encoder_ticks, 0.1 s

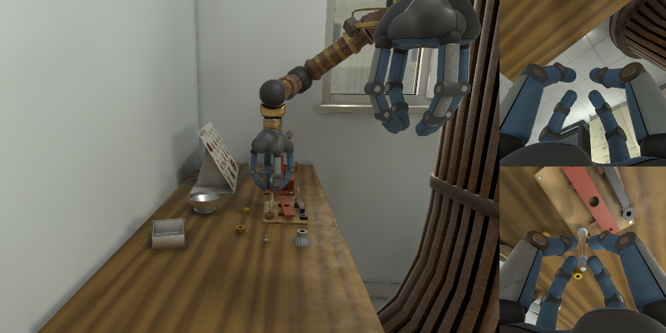R joints 44 58 -106 110 55 -87 -24, 544 -95 113, -1 0 -100, -9 100 0, 30, tips 0 -25 179, 25 0 179, 0 25 179, -25 0 179. L joints -87 -62 97 140 77 -115 132, 413 418 367, 0 0 -100, 0 -100 0, 36, tips 0 28 179, 27 0 179, 0 -27 179, -27 0 179. Torso joints 524. Base. Camera 703 892 420, -9 -97 -24, -100 9 0
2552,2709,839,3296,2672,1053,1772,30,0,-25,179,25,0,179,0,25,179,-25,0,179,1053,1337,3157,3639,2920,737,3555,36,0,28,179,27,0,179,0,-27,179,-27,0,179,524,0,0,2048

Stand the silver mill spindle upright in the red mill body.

2552,2709,839,3296,2671,1053,1772,20,0,-20,179,20,0,179,0,20,179,-20,0,179,1053,1337,3157,3639,2920,737,3555,35,0,27,179,27,0,179,0,-27,179,-27,0,179,524,0,0,2048
